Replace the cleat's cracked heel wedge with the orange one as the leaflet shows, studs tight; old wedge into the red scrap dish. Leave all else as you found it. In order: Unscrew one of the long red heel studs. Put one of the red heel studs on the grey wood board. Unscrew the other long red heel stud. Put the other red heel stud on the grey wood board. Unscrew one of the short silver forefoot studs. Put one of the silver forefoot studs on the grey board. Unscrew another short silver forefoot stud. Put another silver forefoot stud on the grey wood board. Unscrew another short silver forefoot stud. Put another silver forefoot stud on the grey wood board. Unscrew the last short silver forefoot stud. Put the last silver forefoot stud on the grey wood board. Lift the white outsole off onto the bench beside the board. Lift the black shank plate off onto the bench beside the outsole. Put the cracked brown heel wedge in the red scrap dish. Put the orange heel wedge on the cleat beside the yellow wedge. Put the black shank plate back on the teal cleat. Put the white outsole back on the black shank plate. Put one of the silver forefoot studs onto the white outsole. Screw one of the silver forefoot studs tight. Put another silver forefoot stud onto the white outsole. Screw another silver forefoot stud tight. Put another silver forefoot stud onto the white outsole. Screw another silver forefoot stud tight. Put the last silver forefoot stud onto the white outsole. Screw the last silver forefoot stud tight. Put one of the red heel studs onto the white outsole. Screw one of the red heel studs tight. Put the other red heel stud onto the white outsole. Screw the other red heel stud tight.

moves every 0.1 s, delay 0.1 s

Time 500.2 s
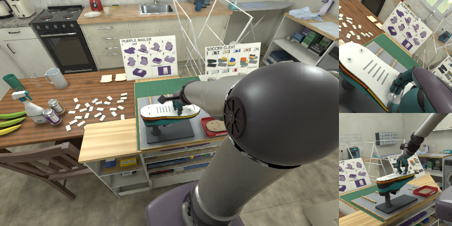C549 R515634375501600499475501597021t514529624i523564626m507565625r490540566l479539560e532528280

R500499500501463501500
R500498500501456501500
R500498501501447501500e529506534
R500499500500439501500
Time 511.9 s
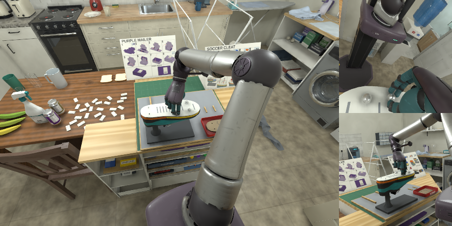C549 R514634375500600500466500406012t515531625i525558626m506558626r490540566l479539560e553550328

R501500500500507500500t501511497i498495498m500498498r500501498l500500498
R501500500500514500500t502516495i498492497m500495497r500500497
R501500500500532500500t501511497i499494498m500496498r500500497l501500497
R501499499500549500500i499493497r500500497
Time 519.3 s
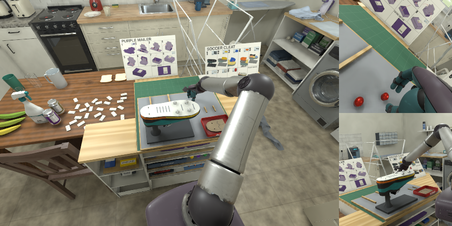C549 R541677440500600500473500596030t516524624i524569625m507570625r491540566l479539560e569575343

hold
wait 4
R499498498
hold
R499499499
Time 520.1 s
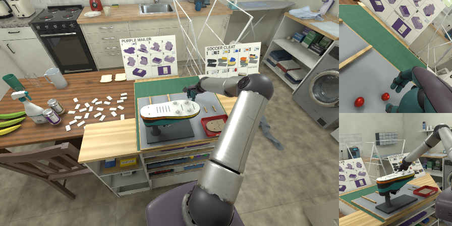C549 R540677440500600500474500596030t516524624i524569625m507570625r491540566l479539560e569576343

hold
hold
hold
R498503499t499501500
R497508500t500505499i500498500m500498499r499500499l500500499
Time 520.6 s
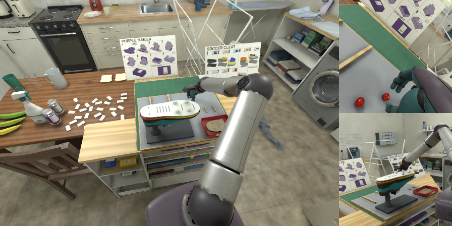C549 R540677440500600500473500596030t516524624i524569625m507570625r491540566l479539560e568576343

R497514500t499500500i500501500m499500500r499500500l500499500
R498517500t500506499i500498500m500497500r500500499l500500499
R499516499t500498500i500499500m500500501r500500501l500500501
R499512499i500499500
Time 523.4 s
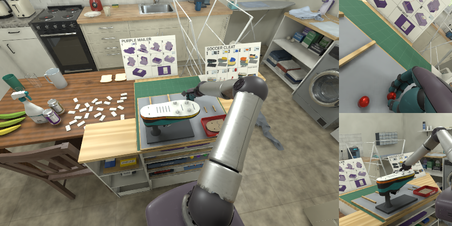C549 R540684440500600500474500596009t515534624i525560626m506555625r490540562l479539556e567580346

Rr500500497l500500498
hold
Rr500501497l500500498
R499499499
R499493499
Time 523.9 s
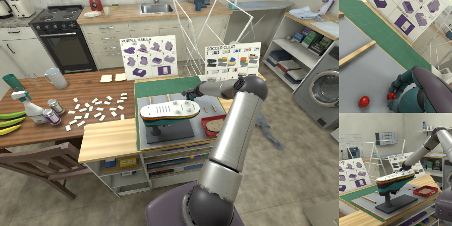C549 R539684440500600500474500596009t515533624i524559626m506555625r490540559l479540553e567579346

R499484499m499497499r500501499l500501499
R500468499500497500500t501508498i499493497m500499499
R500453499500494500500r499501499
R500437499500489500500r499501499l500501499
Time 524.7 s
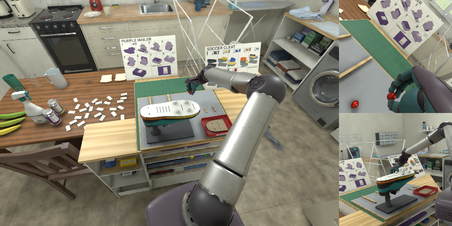C549 R539659440501600500459500591009t515533624i525559625m507556625r490543556l478541551e575573337

R481421477500460501500m500496499
R469436463500450501500i498491497
R459452452499442501500t503511497
R452471443499438501500
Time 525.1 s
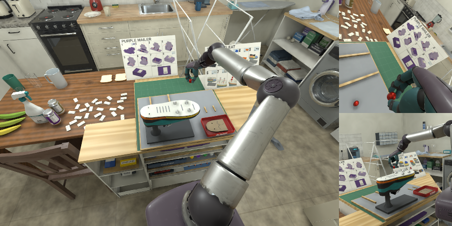C549 R534633434501600500427500568009t515533624i525559626m506555625r490543556l478541551e579572333

R447485439499437501500e495516515
R445493437499437501500e491517517
R445497436499438500500e484515521
R445499436499438500500
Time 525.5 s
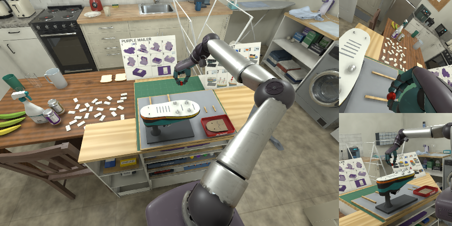C549 R518626416501600501400501506009t515533624i525559626m506555625r490543556l478541551e579576336

R444500435499438500500
R444501435499438500500
R445501436499439500500
R447501439499441500500e456507525
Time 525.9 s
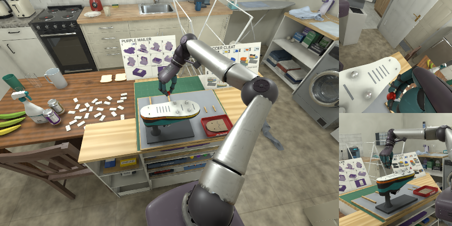C549 R498626393500600501425501434009t515533624i525559626m506555625r490543556l478541551e568578345

R452502443498445500500e455508523
R461506453499453500500e459509520
R471510465499462500500
R483514479499472500500
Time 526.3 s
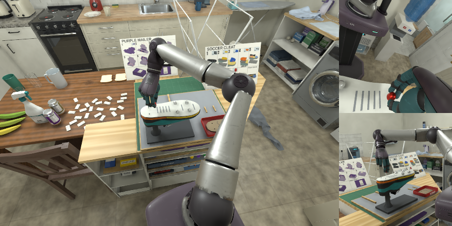C549 R485626378500600501469501405009t515533624i525559626m506555625r490543556l478541551e558580350

R492515489499481500500e482504507
R498512495
R500506498500495500500
hold
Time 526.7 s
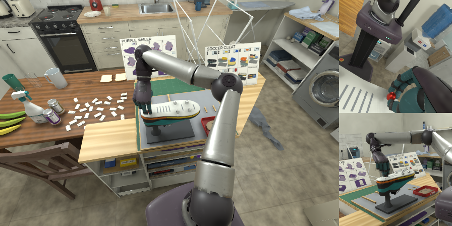C549 R481631373500600500495500400009t515533624i525559626m506555625r490543556l478541551e552582353

hold
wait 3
R501500499
R502500499
hold
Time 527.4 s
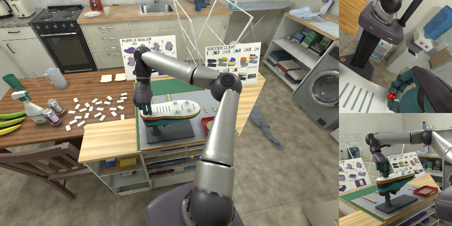C549 R480631373500600500496500400009t515533624i525559626m506555625r490543556l478541551e551581353

hold
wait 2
R499501499e498497499
R498501499i497491496m500498499e495494499
R498501499e495492498
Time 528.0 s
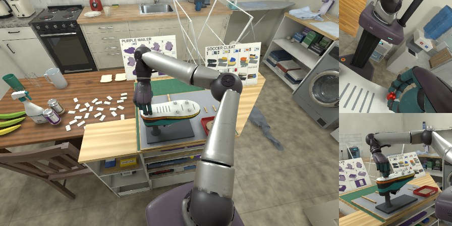C549 R481632373500600500496500400009t515533624i525559626m506555625r490543556l478541551e551581353

R499501499e496491497
R500501499
hold
R500501499
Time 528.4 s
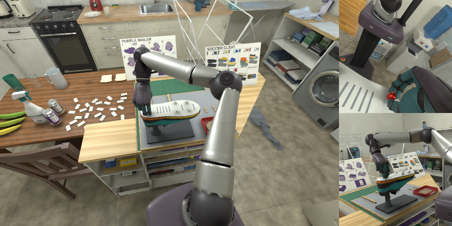C549 R480632373500600500496500400009t515533624i524559625m506555625r490543556l478541551e550579352

hold
R500500498
R501500498
R502500498
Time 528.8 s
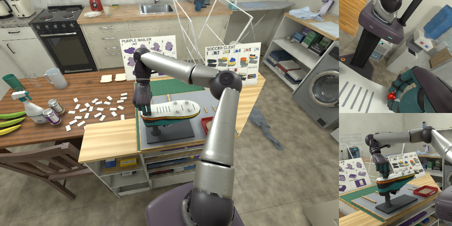C549 R480633373500600500496500400009t515533624i524559625m506555625r490543556l478541551e550579352

hold
R502500500
hold
hold
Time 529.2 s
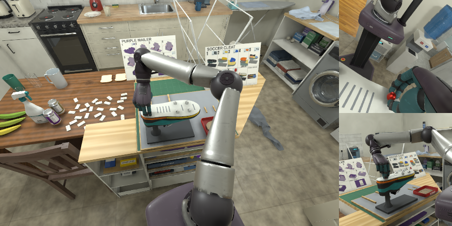C549 R480633373500600500496500400009t515533624i524559625m506555625r490543556l478541551e550579352

R500500499
hold
hold
hold
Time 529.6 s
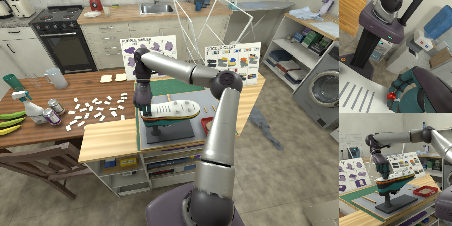C549 R480633373500600500496500400009t515533624i524559625m506555625r490543556l478541551e550579352

hold
R500500499
R501501499
R501502499500501500500
R501502499500506500500
R500501500500514500500
R501500500501532500500
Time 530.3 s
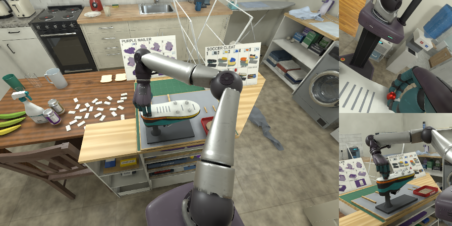C549 R480634373500600500495500400009t516533624i524560625m506555625r490543556l478541551e551579352

R501500501501549500500
R501500501500562500500i498491497
R501500501500568501500e548473462
R501500501500570501500
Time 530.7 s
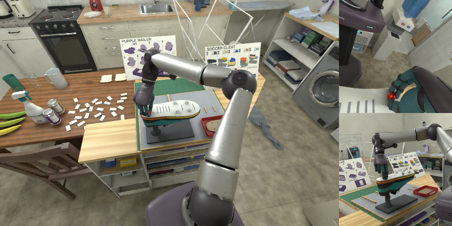C549 R480634373501600501452501412009t516533624i524560625m507555625r490543556l478541551e560574346

R501500500500571501500
R501500500500571501500
R501500500500571501500
R501500499501571501500
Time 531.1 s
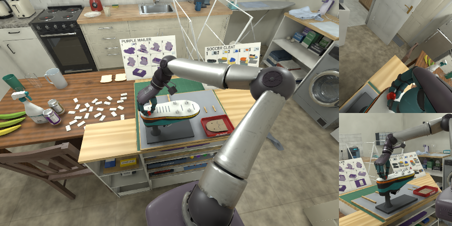C549 R480634373501600500404501473009t516533625i524559625m507555625r490543556l478541551e571561330

R501500499501569501500
R501501499501563501500
R501501499501555500500
R501500499501549500500
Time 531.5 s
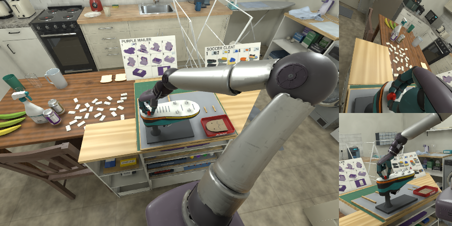C549 R481634374501600499412501548009t515533625i524559625m506555625r490543556l478541551e559540308

R501499499501543500500e436478456
R501499499502538500500
R501499499502535500500e464493476
R501499499501533500500
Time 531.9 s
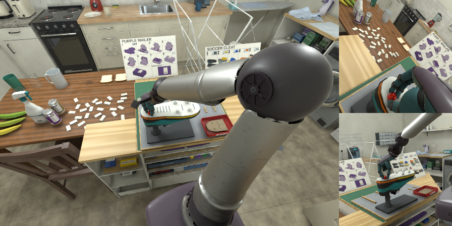C549 R481634374501600499447501585009t514533625i524558625m506555625r490543556l478541551e538530293

R500499499501535500500
R500499499501539500500
R500499499501543499500
R500499499501549499500
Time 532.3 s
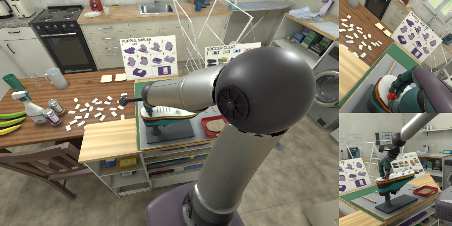C549 R481634373499600499484501599009t514533624i524559625m507555625r490543556l478541551e531529289

R500499499501557499500
R500499499501564498500
R499499499501568498500
R499499499500570498500
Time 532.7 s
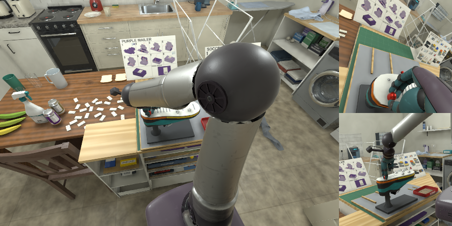C549 R482634373499600499543501590009t514533625i524559625m507555625r490543556l478541551e524531296

R499499499500571498500t504513496
R498499499500571499500
R498499499499571499500
R498499499499570499500
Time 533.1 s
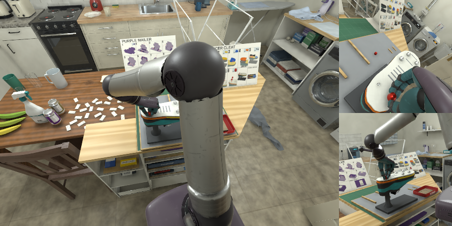C549 R482634372499600501594501533009t514533625i524558625m506556625r490543556l478541551e513537309

R499500500499570499500
R499499500499558499500
R499499500499538499500
Rt505512497
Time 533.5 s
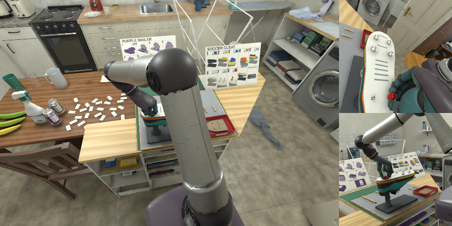C549 R481634372500600501591501458009t514533624i524559625m507556625r490543556l478541551e506545320

hold
hold
hold
R502499501t503508497i499493498
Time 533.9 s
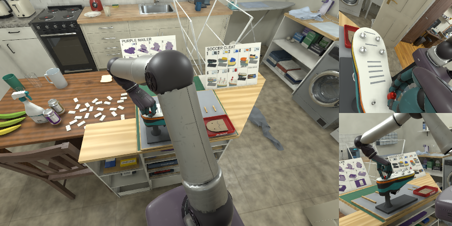C549 R481634372501600500583500444009t515534625i524560625m507556625r490543556l478541551e505547322

R502498502500499500500t501503499i500498499m500499499
R502498502500494500500t500499500i500501500m500501500
R502498502500486500500t500497500i499503500m500503500
R503498501500468500500t500495500i499505500m500505500
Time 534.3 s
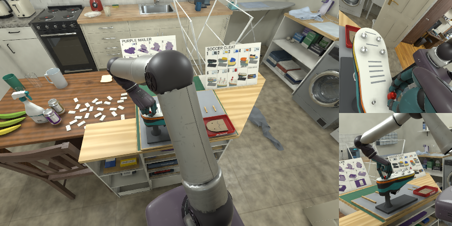C549 R481634373500600500585500447012t515533624i525562626m506558626r490543556l478541551e505547322

R502499501500450500500t500494500i499505499m500508499r500498503l500500503
R501499499500437500500t500497500i500502500m500506499r501497504l500499503
R500499498500432500500r500498507l501498506
R501499498500430500500t500501500m500500501r500500504l501499504e528475463
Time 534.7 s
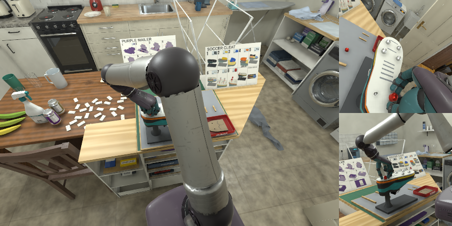C549 R481634373500600500600500498023t515528624i524566625m506566625r490541559l478541554e507542316

R501499498500429500500i500499500m500499500r500500503l500500503
R501499499500428499500m500498500r500500502l500500502
R501499498500428499500r500500502
R501499498500428499500r500500502
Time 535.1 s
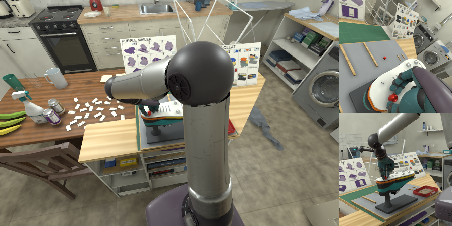C549 R481634373500600499572501569021t515529624i524565626m507565625r490540564l478540558e516534304

R501499497501431500500r500500502l501500501
R501499497501440500500
R501499497501451501500
R501499498501459501500
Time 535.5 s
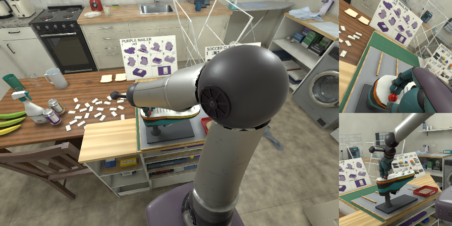C549 R481634373501600499507501600021t515529624i524565626m507565625r490540566l479540559e526530291

R502499500500463501500
R502498501501465501500
R502499501501467501500
R502499501501468501500
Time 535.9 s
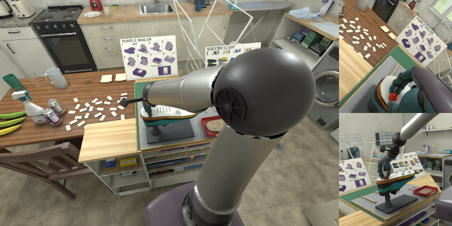C549 R481634373501600499466501594021t515529624i524565626m507565625r490541566l479540559e531529288

R501499500501468500500e533505520
R501499500500464500500
R501499500500458501500
R501498500500451501500
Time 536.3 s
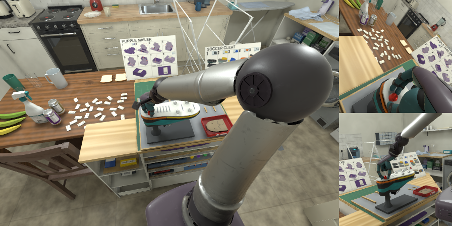C549 R481634373502600499434502575021t515529624i524565625m507565625r490541566l479540559e540531294

R501497500500443502500
R501497500500436502500
R502498501500432501500
R502499501500430501500
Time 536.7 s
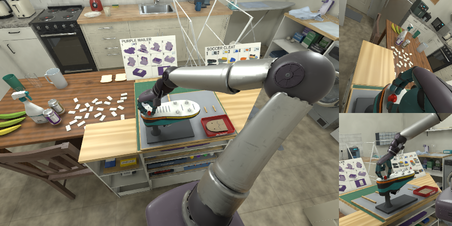C549 R480633373501600500402501520021t515529624i524565625m507565625r490541566l479540559e562542311

R502501500500429500500
R502502499500429500500
R501502499500429499500
R501501499499429499500
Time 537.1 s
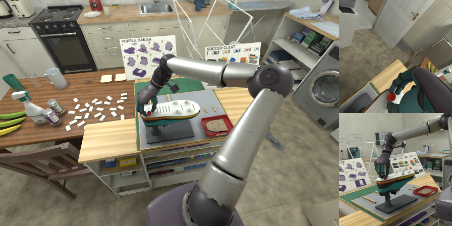C549 R481633373499600501422500437021t515529624i524565626m507565625r490541566l479540559e566565337

R500501499499429498500
R500501499499431498500
R500501499499449498500
R500501499500470498500e475512514
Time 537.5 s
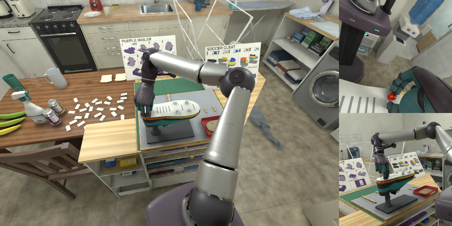C549 R481633373499600500479500402021t515529624i524565626m507565625r490541566l479540559e556573347

hold
hold
hold
hold
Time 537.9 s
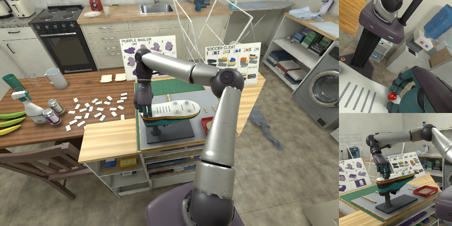C549 R481634373500600500496500400021t515529624i524565626m507565625r490541566l479540559e550576350

R500500498t500505500i500495500m500495500
hold
Rt500505500i500494500m500495500
Rt500505500i500494500m500495500
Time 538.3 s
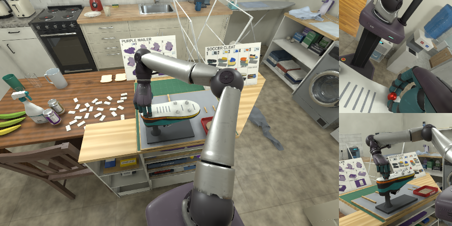C549 R481634373500600500496500400014t515532625i524561626m507561625r490541566l479540559e550576351

R501500499500501500500t500500499i500499500m500495500
R501500499500502500500t500503499i499497499m500499499
R501500500500507500500t501508497i499496498m500498498r500500499l500500499
R501500500500514500500t501512497i499494498m499497498r500500497l500500497
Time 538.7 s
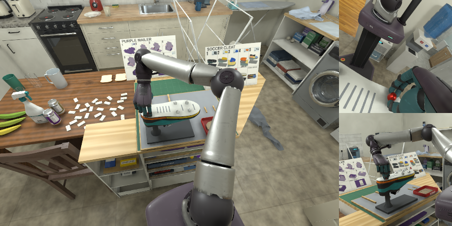C549 R481634373501600500495500400012t515532624i524559626m507559626r490541566l479540559e550576351

R501499500500532500500t501509498
R501499499500549500500r500500497
R501499499500562501500t502508498r500500497l501501498
R501499499501568501500t502509498i498494498l501501498
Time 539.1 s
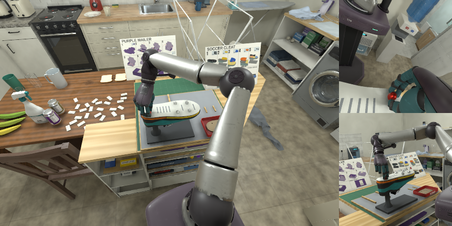C549 R481634373501600500459501409010t514534624i525559626m506558625r490540562l479540556e556573347

R501499499500570501500t502510497i498494498r500500497l500501498
R501499499500571501500t503512496i498493497m500496498l500500498e529457444
R500499499500571501500r500501497l500500498
R500499499501571501500l500501498
